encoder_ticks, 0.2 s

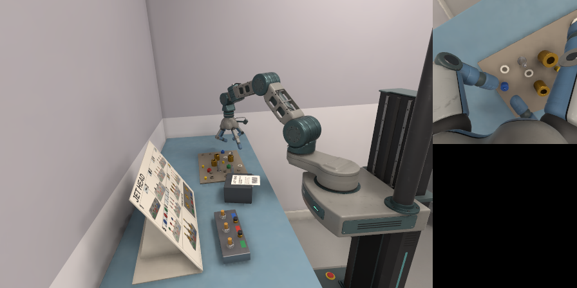R joints 58 -2 40 76 0 64 -77, 406 -533 76, 0 0 -100, 94 35 0, 32, tips 0 -26 128, 124 0 138, 0 26 127, -124 0 138. Torso joints 593. Base. Camera 521 764 568, -2 -94 -35, -100 5 -6
2710,2031,2508,2909,2046,2776,1172,32,0,-26,128,124,0,138,0,26,127,-124,0,138,593,0,0,2048

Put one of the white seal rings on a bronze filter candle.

2707,2035,2537,2903,2044,2763,1189,32,0,-25,127,124,0,138,0,26,128,-124,0,138,593,0,0,2048
